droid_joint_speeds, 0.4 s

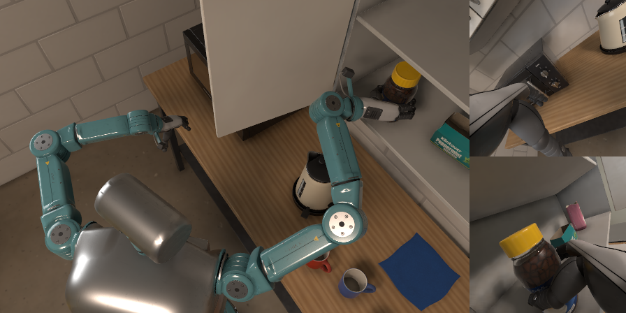R joints 148 52 -120 81 43 -96 150, 545 -557 1480, 83 -44 -34, -46 -89 0, 64, tips 17 7 124, 22 85 126, 5 87 125. L joints 99 39 -87 106 -111 66 -135, 519 100 1123, 0 0 -100, -89 45 0, 96, tips 15 12 123, 21 -106 124, 4 -106 125. Torso joints 376. Camera -227 -322 2346, 50 14 -86, 22 -98 -3

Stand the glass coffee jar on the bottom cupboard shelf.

[0.00, 0.00, 0.00, 0.00, 0.00, 0.00, 0.00, 0.27, 0.000, -0.043, 0.002, 0.000, 0.030, 0.001, 0.001, 0.021, 0.001, 0.00, 0.00, 0.00, 0.00, 0.00, 0.00, 0.00, 0.00, 0.000, 0.000, 0.000, 0.000, 0.000, 0.000, 0.000, 0.000, 0.000, 0.000]
